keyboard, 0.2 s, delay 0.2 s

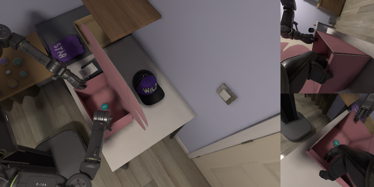R -176 1010 245, 33 88 -34, -49 47 73, 31, tips 12 17 105, 20 61 105, 5 61 105, -9 34 55, -18 32 50. L -353 1014 512, 45 85 29, -54 0 84, 7, tips 13 -29 104, 20 -48 105, 6 -49 105, -8 -36 47, -18 -35 43. Base. Camera 1169, 0 91 41, 100 0 0

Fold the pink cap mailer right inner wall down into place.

R> d1 f1 s1 e1 x11 middle 0 -1 0 L> x7 index 0 2 -2 middle 0 -2 1
